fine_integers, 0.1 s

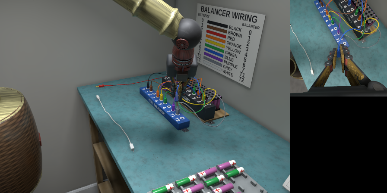R 687 -204 182, 23 43 -87, 89 -46 0, 10. Base. Camera 239 -877 576, 38 80 -45, 90 -43 0
68697,-20371,18242,-23972,-14670,-6313,1050,0,0,0

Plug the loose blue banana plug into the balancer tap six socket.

69271,-18256,19867,-23495,-12075,-9453,0,-3,1,-1
